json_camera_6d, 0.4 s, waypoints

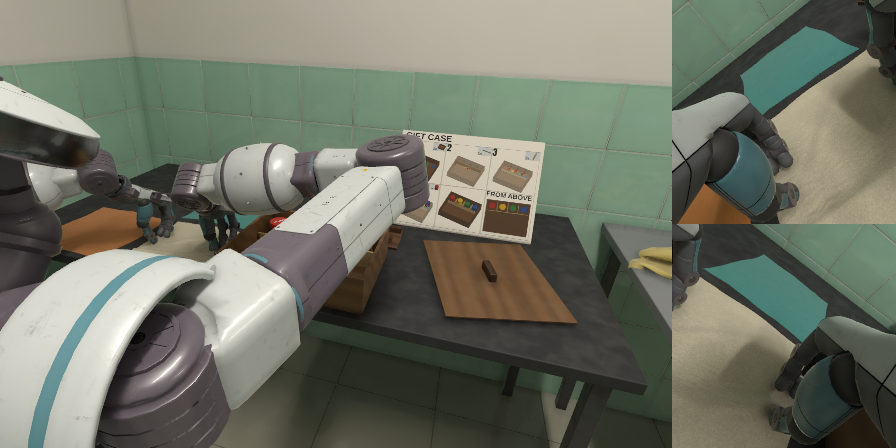R -306 59 1094, -2 88 47, 23 -46 86, 21, tips 22 38 153, 30 80 154, 6 80 154. L -496 30 1146, -2 89 46, -38 42 -82, 21, tips 22 -38 152, 30 -80 154, 6 -80 154. Base. Camera 1334, 3 -90 -43
{"right": {"position": [-0.306, 0.059, 1.094], "rotation": [-0.974, -0.123, 0.190, 0.225, -0.458, 0.860], "gripper": 0.021, "thumb": [0.022, 0.038, 0.153], "index": [0.030, 0.080, 0.154], "middle": [0.006, 0.080, 0.154]}, "left": {"position": [-0.496, 0.030, 1.146], "rotation": [0.924, 0.189, -0.332, -0.382, 0.419, -0.824], "gripper": 0.021, "thumb": [0.022, -0.038, 0.152], "index": [0.030, -0.080, 0.154], "middle": [0.006, -0.080, 0.154]}, "base": [0.000, 0.000, 0.000]}

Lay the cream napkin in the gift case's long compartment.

{"right": {"position": [-0.306, 0.061, 1.095], "rotation": [-0.974, -0.121, 0.190, 0.224, -0.459, 0.860], "gripper": 0.008, "thumb": [0.021, 0.045, 0.153], "index": [0.030, 0.073, 0.154], "middle": [0.006, 0.072, 0.154]}, "left": {"position": [-0.496, 0.031, 1.147], "rotation": [0.924, 0.189, -0.333, -0.382, 0.418, -0.824], "gripper": 0.008, "thumb": [0.022, -0.044, 0.153], "index": [0.030, -0.073, 0.154], "middle": [0.006, -0.071, 0.154]}, "base": [0.000, 0.000, 0.000]}
